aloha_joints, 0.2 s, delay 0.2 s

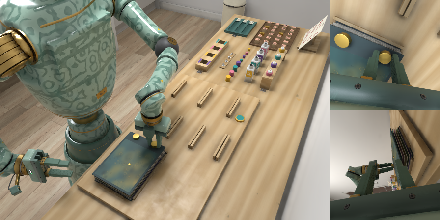R joints -47 12 28 122 145 -51 -8, 278 -322 96, 90 43 -6, -3 -8 -100, 40. L joints 71 -4 -78 74 100 -116 -146, 451 -80 74, 0 0 -100, 98 19 0, 24. Torso joints 325. Base. Camera 820 -576 813, -39 61 -69, 86 52 -3
[1.241, -0.074, -1.366, 1.287, 1.741, -2.030, -2.548, 0.21, -0.820, 0.201, 0.491, 2.130, 2.526, -0.889, -0.143, 0.37, 0.325, 0.000, 0.000, 0.000]

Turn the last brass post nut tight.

[1.235, -0.074, -1.361, 1.285, 1.743, -2.040, -2.653, 0.16, -0.821, 0.200, 0.491, 2.131, 2.526, -0.889, -0.143, 0.37, 0.325, 0.000, 0.000, 0.000]
